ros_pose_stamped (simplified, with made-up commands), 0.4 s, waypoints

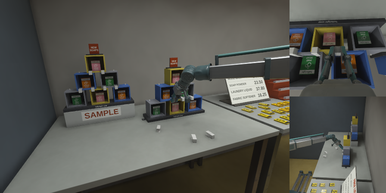R 828 482 132, 62 1 -79, -1 100 0, 17. Base. Camera 75 904 400, 92 -27 -27, -30 -95 -4
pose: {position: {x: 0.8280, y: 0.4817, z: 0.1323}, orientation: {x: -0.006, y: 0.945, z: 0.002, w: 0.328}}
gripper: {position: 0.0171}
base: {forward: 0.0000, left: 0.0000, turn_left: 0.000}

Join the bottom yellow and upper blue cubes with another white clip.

pose: {position: {x: 0.8273, y: 0.4817, z: 0.1319}, orientation: {x: -0.008, y: 0.945, z: 0.002, w: 0.328}}
gripper: {position: 0.0272}
base: {forward: 0.0000, left: 0.0001, turn_left: 0.000}
